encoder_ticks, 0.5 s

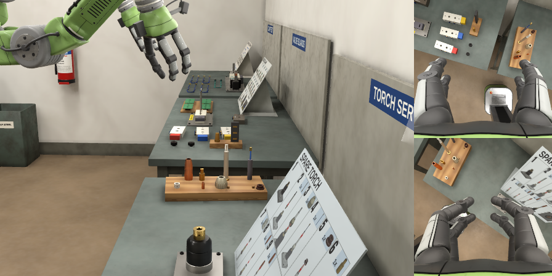R joints 29 -7 89 51 123 165 155, 508 -357 1220, 33 13 -94, 36 -93 0, 29, tips 18 -23 146, 18 22 147, -18 22 147, -18 -23 147. L joints 12 -20 90 68 62 -143 137, 532 274 1223, 46 0 -89, 0 -100 0, 126, tips 18 74 147, 18 -74 147, -18 -74 147, -18 74 147. Torso joints 842. Base. Camera 312 -1466 1363, 24 94 -26, 97 -24 1
2378,1964,3061,2633,3445,3923,3815,29,18,-23,146,18,22,147,-18,22,147,-18,-23,147,2189,1821,3069,2816,2753,426,3603,126,18,74,147,18,-74,147,-18,-74,147,-18,74,147,842,0,0,2048

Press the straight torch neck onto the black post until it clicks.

2375,1932,3094,2639,3436,3932,3809,30,18,-23,146,18,23,147,-18,23,147,-18,-23,147,2205,1801,3080,2829,2768,420,3599,126,18,74,147,18,-74,147,-18,-74,147,-18,74,147,842,38,-35,2093
